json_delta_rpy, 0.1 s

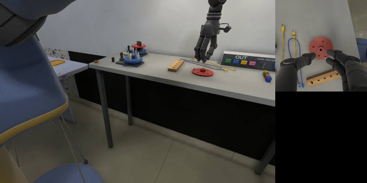R 815 -362 938, 0 0 -100, -99 17 0, 32, tips 0 -28 176, 15 26 178, -15 26 178. Base. Camera 34 -637 1152, 62 62 -48, 70 -71 -2

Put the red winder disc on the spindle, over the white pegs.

{"arm": {"position": {"x": 0.2, "y": -0.3, "z": -10.4}}}
